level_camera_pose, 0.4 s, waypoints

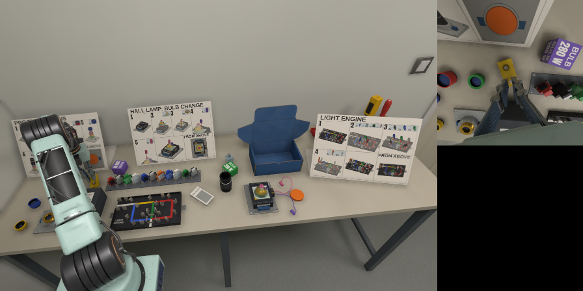R -664 839 720, -1 100 -1, 91 1 42, 12. Base. Camera 896, -4 68 73, 100 5 0
R334710430499600499591501542012 B500500500

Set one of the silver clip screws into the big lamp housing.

R335714429
